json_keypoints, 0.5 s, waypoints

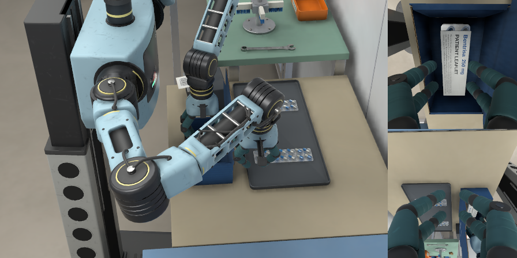R 372 -223 1008, -4 31 -95, -99 -12 0, 19, tips 19 -18 131, 19 18 131, -19 18 131, -19 -18 131. L 240 -6 887, 1 0 -100, 99 12 1, 44, tips 19 30 131, 19 -30 131, -19 -30 131, -19 31 131. Base. Camera 346 -1301 1961, -8 77 -63, 100 7 -3
{"right": {"points": [377.0, -260.6, 1121.5, 391.8, -221.1, 1007.5, 352.8, -225.9, 1007.6], "thumb": [18.6, -17.6, 131.2], "index": [18.6, 17.9, 130.8], "middle": [-18.6, 17.8, 130.7], "ring": [-18.6, -17.8, 130.7]}, "left": {"points": [239.1, -5.2, 1007.4, 272.0, -1.8, 887.6, 208.0, -9.3, 887.2], "thumb": [18.6, 30.1, 130.8], "index": [18.6, -30.4, 130.8], "middle": [-18.6, -30.5, 130.8], "ring": [-18.6, 30.6, 131.0]}, "base": [0.0, 0.0, 0.000]}

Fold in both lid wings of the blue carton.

{"right": {"points": [376.7, -259.9, 1121.9, 391.6, -220.5, 1007.8, 352.5, -225.3, 1007.8], "thumb": [18.6, -17.2, 131.2], "index": [18.6, 17.3, 130.8], "middle": [-18.6, 17.3, 130.7], "ring": [-18.6, -17.6, 130.6]}, "left": {"points": [223.0, 33.8, 1084.5, 243.1, 35.9, 964.4, 202.4, 31.1, 964.6], "thumb": [18.6, 19.7, 130.8], "index": [18.6, -20.3, 130.8], "middle": [-18.6, -20.4, 130.8], "ring": [-18.6, 20.3, 131.0]}, "base": [-0.2, 0.0, 0.000]}
